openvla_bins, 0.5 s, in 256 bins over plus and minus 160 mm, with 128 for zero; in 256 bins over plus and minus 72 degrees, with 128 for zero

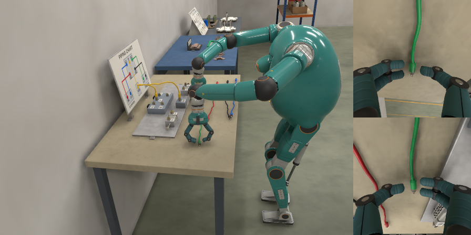R 138 -126 1767, 8 76 65, -99 2 10, 28, tips 0 -23 130, 12 22 131, -12 22 131. L 105 113 1335, 7 96 28, 99 -5 -9, 29, tips 0 23 130, 12 -22 131, -12 -23 131. Base. Camera 1604, -8 -88 -48

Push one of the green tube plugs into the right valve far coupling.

129 136 132 128 128 128 57 128 128 128 128 128 128 128 128 128 129 136 133 128 128 128 58 128 128 128 128 127 129 128 128 128 128 128 128
